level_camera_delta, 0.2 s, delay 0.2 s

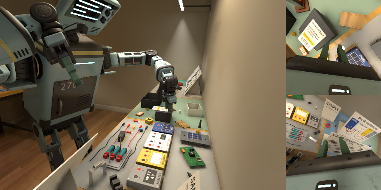R -183 101 455, 52 79 -33, 18 -49 -85, 36. L 187 388 1010, 7 95 31, 35 27 -90, 27. Base. Camera 505, 1 29 96, 100 -5 0

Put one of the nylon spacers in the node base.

R500499500 L539499554503469487500 B500500500
